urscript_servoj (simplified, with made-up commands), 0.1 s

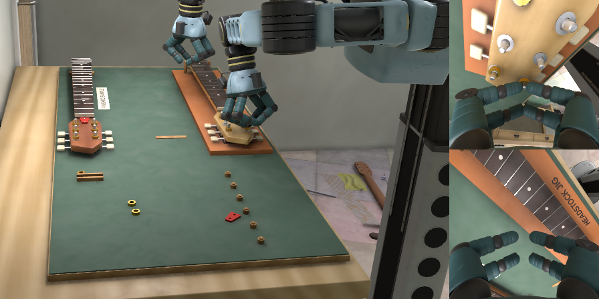R joints 113 55 -122 104 -81 74 83, 474 -265 102, 0 0 -100, -78 63 0, 13, tips 19 -15 109, 19 15 109, -19 14 109, -19 -14 109. L joints 90 17 -104 103 -83 95 -62, 347 66 59, -20 31 -93, -84 -54 0, 3, tips 19 10 109, 19 -10 109, -19 -6 108, -19 5 108. Torso joints 721. Base. Camera 580 1346 574, -12 -91 -40, -99 10 7
right: servoj([1.9658, 0.9613, -2.1377, 1.8127, -1.4100, 1.2897, 1.4411])
right: rq_move(225)
right: set_thumb([0.019, -0.015, 0.109])
right: set_index([0.019, 0.015, 0.109])
right: set_middle([-0.019, 0.014, 0.109])
right: set_ring([-0.019, -0.014, 0.109])
left: servoj([1.5621, 0.2993, -1.8201, 1.7933, -1.4557, 1.6579, -1.0851])
left: rq_move(247)
left: set_thumb([0.019, 0.010, 0.109])
left: set_index([0.019, -0.010, 0.109])
left: set_middle([-0.019, -0.006, 0.108])
left: set_ring([-0.019, 0.005, 0.108])
set_torso([0.721])
set_base([0.000, 0.000, 0.0000])

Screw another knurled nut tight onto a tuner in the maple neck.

right: servoj([1.9656, 0.9618, -2.1376, 1.8122, -1.4095, 1.2894, 1.4401])
right: set_thumb([0.019, -0.015, 0.110])
right: set_index([0.019, 0.014, 0.109])
left: servoj([1.6135, 0.2535, -1.8751, 1.8961, -1.6359, 1.6664, -1.6003])
left: rq_move(255)
left: set_thumb([0.019, 0.005, 0.106])
left: set_index([0.019, -0.002, 0.104])
left: set_middle([-0.019, -0.001, 0.104])
left: set_ring([-0.019, -0.001, 0.104])
set_base([0.000, 0.000, 0.0003])
